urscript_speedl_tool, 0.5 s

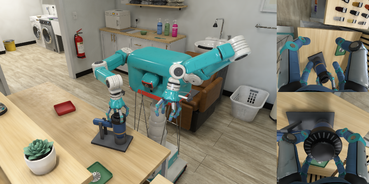R -117 633 871, 3 100 -1, 43 -2 -90, 76, tips 0 -45 123, 45 0 123, 0 44 123, -44 0 123. L 130 545 764, -21 94 -29, 24 -24 -94, 77, tips 0 46 123, 45 0 123, 0 -45 123, -45 0 123. Base. Camera 819, -1 48 88, 100 1 0

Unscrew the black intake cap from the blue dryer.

speedl(in_tool([0.000, 0.000, -0.001, 0.02, 0.00, -2.07]), a=5) # right
rq_move(132) # right
set_thumb([0.000, 0.000, 0.000]) # right
set_index([0.000, -0.002, 0.000]) # right
set_middle([0.000, 0.000, 0.000]) # right
set_ring([0.000, -0.001, 0.002]) # right
speedl(in_tool([0.000, 0.000, 0.000, 0.00, 0.00, 0.00]), a=5) # left
rq_move(98) # left
set_thumb([0.000, 0.000, 0.000]) # left
set_index([0.000, 0.000, 0.000]) # left
set_middle([0.000, 0.000, 0.000]) # left
set_ring([0.000, 0.000, 0.000]) # left
set_base([0.000, 0.000, 0.000])
